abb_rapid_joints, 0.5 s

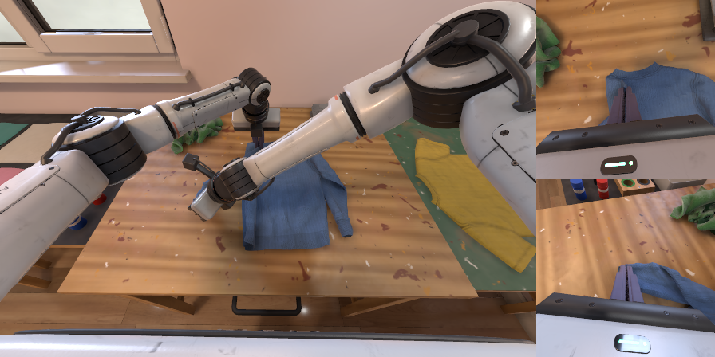R joints 103 -8 -128 92 -128 21 72, 441 202 840, 29 58 -76, 89 -45 0, 3. L joints 79 4 -82 52 62 -76 -131, 664 40 860, 34 0 -94, 1 -100 0, 4. Torso joints 342. Base. Camera 146 1 1306, 64 1 -77, 1 -100 0
T_ROB_R: MoveAbsJ [103.4,-8.1,-128.3,92.5,-127.5,21.3,72.2], vmax, fine, tool0;
T_ROB_R: g_MoveTo 2.8;
T_ROB_L: MoveAbsJ [79.3,4.3,-81.6,51.7,61.9,-75.7,-130.7], vmax, fine, tool0;
T_ROB_L: g_MoveTo 4.1;
Set_torso [342.3];
Set_base [0.0,0.0,0.0];

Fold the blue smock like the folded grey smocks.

T_ROB_R: MoveAbsJ [106.4,-4.9,-125.7,96.3,-122.3,23.1,67.3], vmax, fine, tool0;
T_ROB_R: g_MoveTo 0.7;
T_ROB_L: g_MoveTo 5.6;
Set_base [0.1,0.0,0.0];
